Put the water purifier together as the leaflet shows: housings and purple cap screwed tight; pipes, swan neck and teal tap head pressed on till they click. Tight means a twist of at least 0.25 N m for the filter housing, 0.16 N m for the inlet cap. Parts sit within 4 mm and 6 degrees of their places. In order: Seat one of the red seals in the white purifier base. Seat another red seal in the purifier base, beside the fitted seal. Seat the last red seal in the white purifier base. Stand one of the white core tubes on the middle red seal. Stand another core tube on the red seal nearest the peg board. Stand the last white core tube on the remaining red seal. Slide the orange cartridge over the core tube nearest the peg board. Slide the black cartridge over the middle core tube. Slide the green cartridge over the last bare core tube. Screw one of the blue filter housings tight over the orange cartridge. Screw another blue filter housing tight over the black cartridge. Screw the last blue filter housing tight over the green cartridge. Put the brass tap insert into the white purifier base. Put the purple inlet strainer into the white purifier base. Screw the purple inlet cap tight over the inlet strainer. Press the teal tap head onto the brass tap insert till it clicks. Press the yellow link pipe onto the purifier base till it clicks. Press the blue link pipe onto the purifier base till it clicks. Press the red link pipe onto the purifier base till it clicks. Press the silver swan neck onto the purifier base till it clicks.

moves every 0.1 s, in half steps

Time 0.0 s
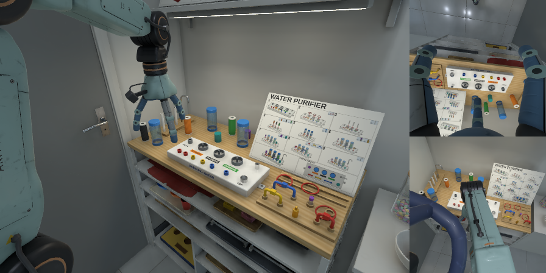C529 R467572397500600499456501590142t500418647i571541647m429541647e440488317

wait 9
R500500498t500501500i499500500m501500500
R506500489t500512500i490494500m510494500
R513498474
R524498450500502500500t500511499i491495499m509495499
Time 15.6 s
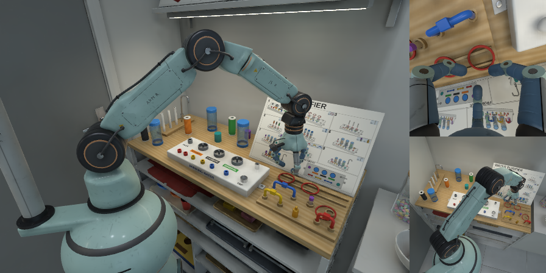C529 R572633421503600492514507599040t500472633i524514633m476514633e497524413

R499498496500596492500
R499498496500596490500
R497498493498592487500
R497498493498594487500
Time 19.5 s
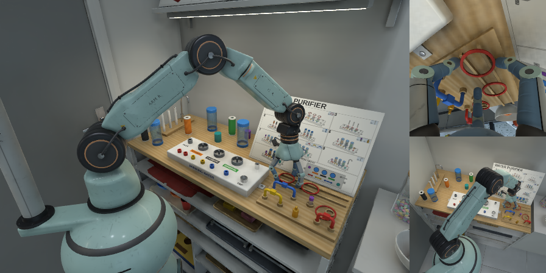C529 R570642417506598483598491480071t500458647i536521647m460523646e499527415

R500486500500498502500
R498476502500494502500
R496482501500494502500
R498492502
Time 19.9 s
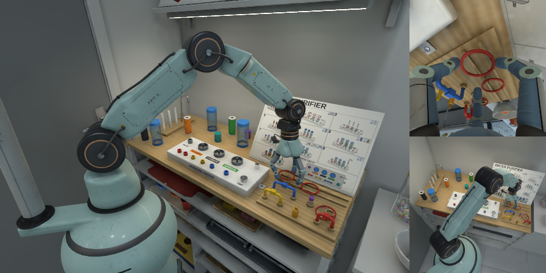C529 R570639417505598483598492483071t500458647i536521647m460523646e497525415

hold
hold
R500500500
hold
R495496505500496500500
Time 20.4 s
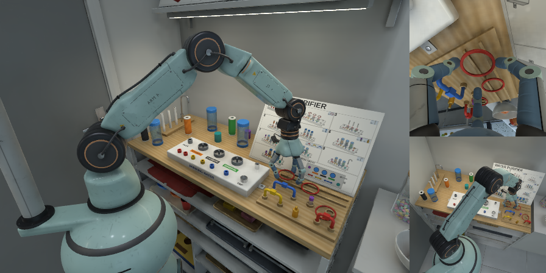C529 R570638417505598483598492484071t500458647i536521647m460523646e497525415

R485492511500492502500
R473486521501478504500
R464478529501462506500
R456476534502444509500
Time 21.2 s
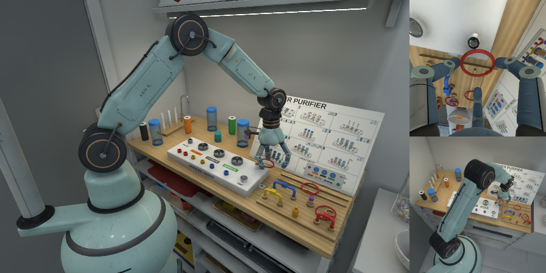C529 R554631430504599490583502556071t500458647i536521647m460523646e486514418

R455494532504414511500i498499499
R455496532504414509500t500501500
R453498533505412507500
R450500535505416505500t500498501i499499500
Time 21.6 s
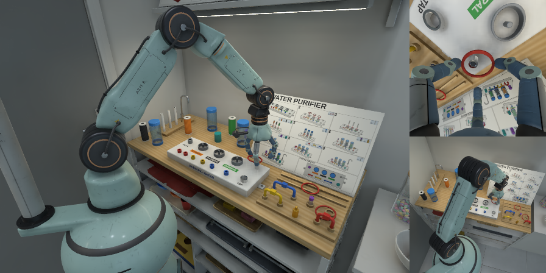C529 R544630437502600496531503595069t500460646i535520646m460523646e480510420

R446502536505418503500t500497501i501499501
R446502534505428503500t500498501i502499502
R451504533504444503500i501500501
R462504525502464500500t500501500
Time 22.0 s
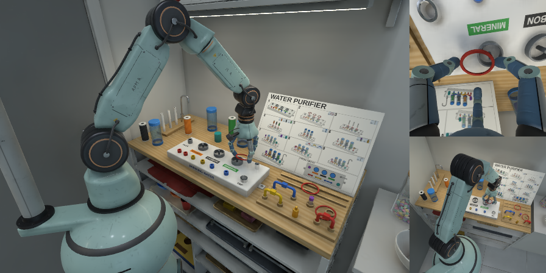C529 R533631445501600501478500597071t500457647i536520647m460523646e474507422

R474504517502480500500i499501499
R484502509
hold
hold
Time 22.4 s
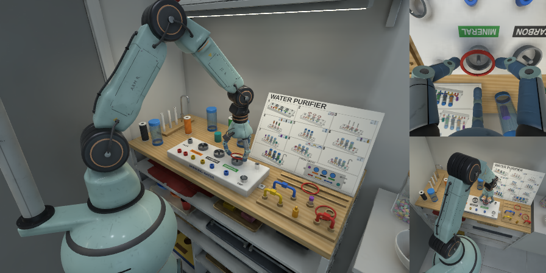C529 R529631448501600501469499595071t500458647i536521647m460523646e472506423

R500504502505500497500
R498508502507500493500
R498510502507500493500t500501499
R500510500507500493500i500499500
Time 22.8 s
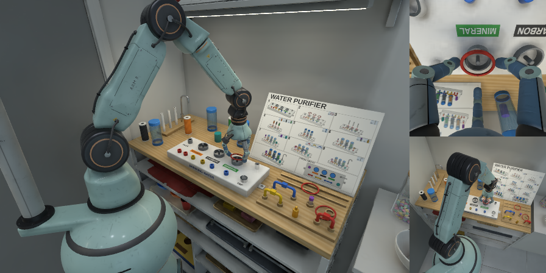C529 R529633448504600506469496595071t500458647i536521647m460523646e471505423

R500508500505500495500t500501499
R500504500
R498506500
R500508500
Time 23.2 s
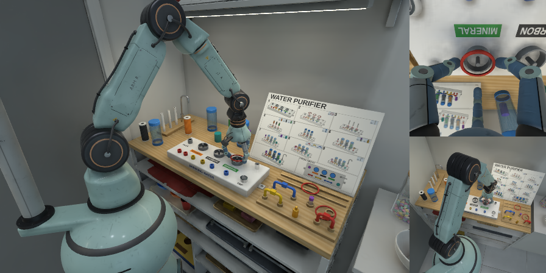C529 R529634448507599508469495595070t500459646i536521647m460523646e472505423

R498506498t500501501i499498500
R496504497
R496504497505500497500
R496506497507500493500
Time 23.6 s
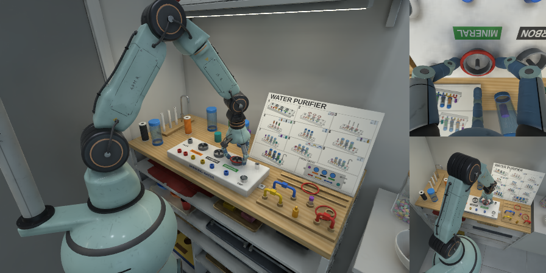C529 R528635448507599509469494595070t500458647i536520647m460523646e472505422

R498504498510500490500i498499500
R500502500512500490500t500502499
R500502498507500493500
R500502498503500496500
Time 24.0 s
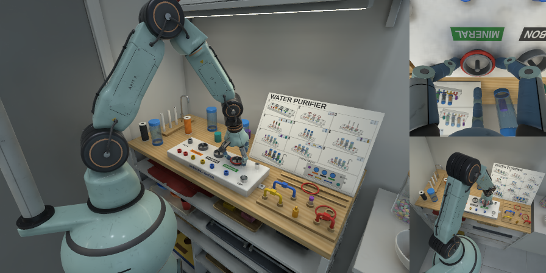C529 R528636448514598516468489594070t500459647i536521647m460523646e471504421

hold
hold
hold
Rt500499500i500499500
R500498500t500500501i499500500
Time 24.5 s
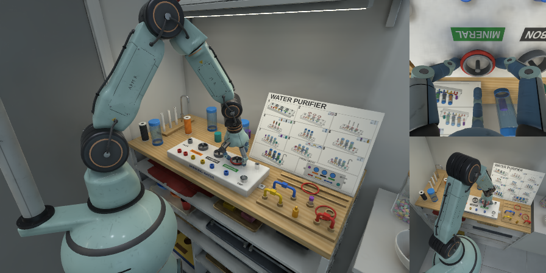C529 R528636447514598516468489594070t500458647i536521647m460523646e471504421

Rt500498500i502501500m498501500
R500496500t500497500i504502500m497502500
R500494500m498501500
R500490500t500496500i504502500
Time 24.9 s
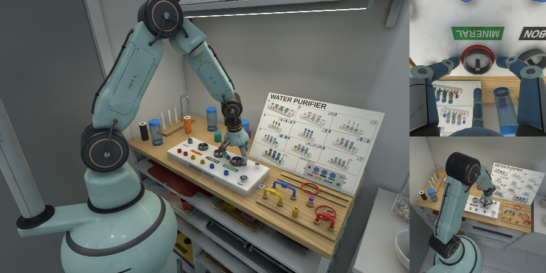C529 R528635447514598516468489594076t500456647i539523647m458524646e470503421

R500484500t500496500i503502500
R500478500i503501500
R500476500i502501500
R500478500t500499500
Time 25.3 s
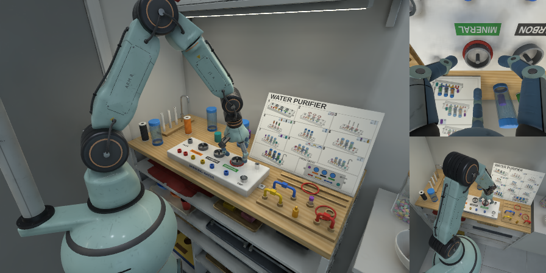C529 R528630447514598516468489594080t500452647i541524647m458524646e467501419

R500486500t500499500
hold
hold
hold
R509500494500502500500t500503500i497498500m504498500
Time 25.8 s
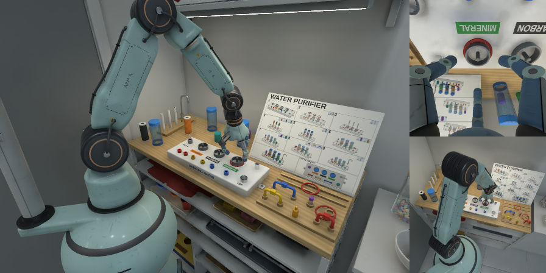C529 R528629448514598516468489594081t500452647i542524647m458524646e466501419

R521498486500506500500t500508499i490494498m510494499
R540498473500512502500t500504499i495497499m505497499
R559498461500520502500t500499500i501501500m499501500
R573498453499532504500
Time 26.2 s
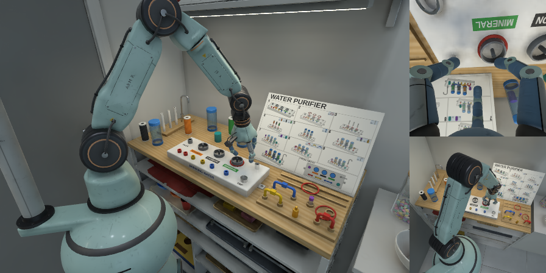C529 R536629442515598515477489597069t500456646i536521646m463521646e471502417

R580498447499544506500
R580500447497552504500
R577500450497554504500
R578500448498558502500
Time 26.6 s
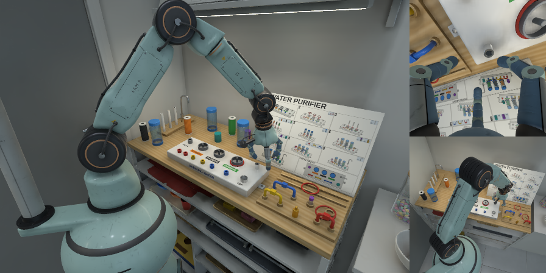C529 R554629430515599508515490598076t500454647i540523647m460523646e481508413

R575502450498558502500
R573504449498556500500
R576504446498558498500
R579506442498554498500
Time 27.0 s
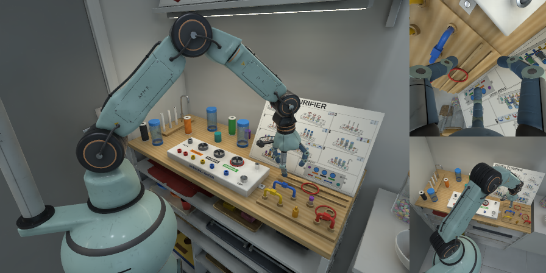C529 R571629418516599500556491583077t500454647i540523647m460523646e491516410

R575506444498546498500
R568506446498536498500
R556506454499524496500
R539506467499514496500
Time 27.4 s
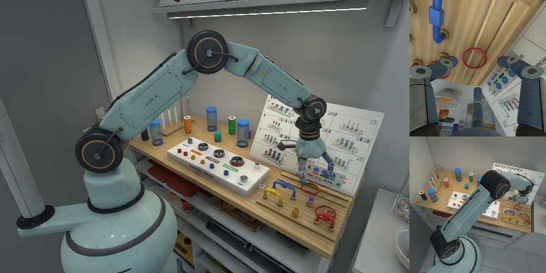C529 R586631406516599494576491564077t500454647i540523647m460523646e500525405

R522504480
R510502492500502500500
hold
hold
